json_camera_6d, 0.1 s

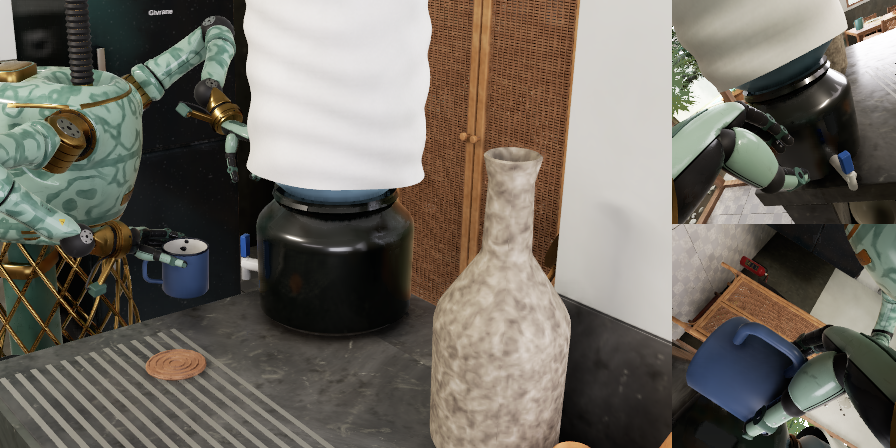R -271 51 1740, 93 27 24, -13 -36 93, 73, tips 13 -7 104, 18 79 106, 3 79 106. L -170 -91 1846, 1 99 -16, -86 9 50, 29, tips 13 -18 105, 17 -60 106, 4 -61 105. Camera 735, 1 -94 -34
{"right": {"position": [-0.271, 0.051, 1.740], "rotation": [-0.333, 0.895, 0.298, -0.131, -0.357, 0.925], "gripper": 0.073, "thumb": [0.013, -0.007, 0.104], "index": [0.018, 0.079, 0.106], "middle": [0.003, 0.079, 0.106]}, "left": {"position": [-0.170, -0.091, 1.846], "rotation": [-0.503, -0.134, -0.854, -0.864, 0.088, 0.496], "gripper": 0.029, "thumb": [0.013, -0.018, 0.105], "index": [0.017, -0.060, 0.106], "middle": [0.004, -0.061, 0.105]}}

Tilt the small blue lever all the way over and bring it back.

{"right": {"position": [-0.269, 0.061, 1.693], "rotation": [-0.327, 0.887, 0.326, -0.045, -0.359, 0.932], "gripper": 0.058, "thumb": [0.013, 0.017, 0.107], "index": [0.018, 0.059, 0.105], "middle": [0.003, 0.067, 0.105]}, "left": {"position": [-0.169, -0.092, 1.846], "rotation": [-0.503, -0.133, -0.854, -0.864, 0.088, 0.495], "gripper": 0.030, "thumb": [0.013, -0.018, 0.104], "index": [0.017, -0.060, 0.106], "middle": [0.004, -0.061, 0.105]}}
